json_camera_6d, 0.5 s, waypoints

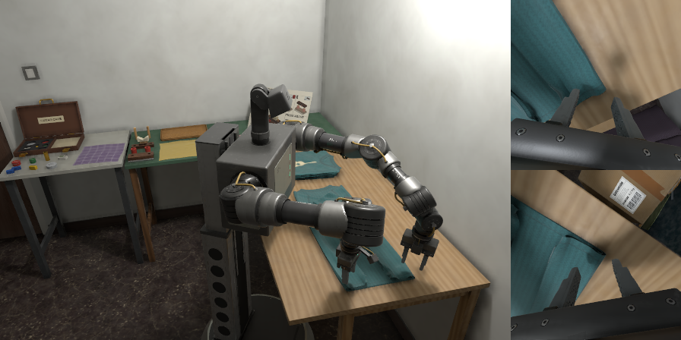R 324 364 1333, 8 85 53, -55 48 -68, 51. L 564 333 1373, -3 86 52, 83 30 -47, 52. Base. Camera 1044, -4 -88 -48
{"right": {"position": [0.324, 0.364, 1.333], "rotation": [0.830, 0.240, -0.504, -0.553, 0.477, -0.683], "gripper": 0.051}, "left": {"position": [0.564, 0.333, 1.373], "rotation": [0.556, -0.417, 0.719, 0.831, 0.305, -0.465], "gripper": 0.052}, "base": [0.000, 0.000, 0.000]}

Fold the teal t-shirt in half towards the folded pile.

{"right": {"position": [0.326, 0.410, 1.358], "rotation": [0.830, 0.245, -0.501, -0.553, 0.471, -0.687], "gripper": 0.051}, "left": {"position": [0.564, 0.381, 1.396], "rotation": [0.556, -0.418, 0.718, 0.831, 0.297, -0.470], "gripper": 0.052}, "base": [0.000, 0.000, 0.000]}
